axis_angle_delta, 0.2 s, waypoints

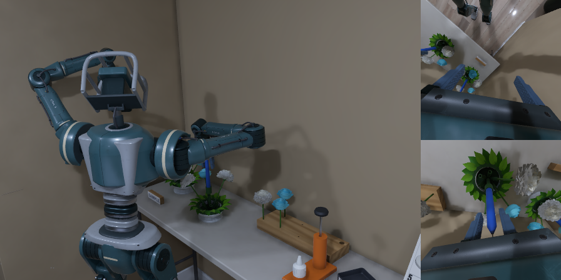R 443 -162 269, 27 -2 -96, 8 100 0, 36. L 340 241 575, 0 0 -100, 0 100 0, 110. Base. Camera -1234 -926 1037, 86 38 -33, 39 -92 -5

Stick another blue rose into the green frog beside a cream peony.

right position: -0.3 0.1 0.9; rotation: -0.13 0.97 -0.21 0.1
base: 0.0 0.0 0.0
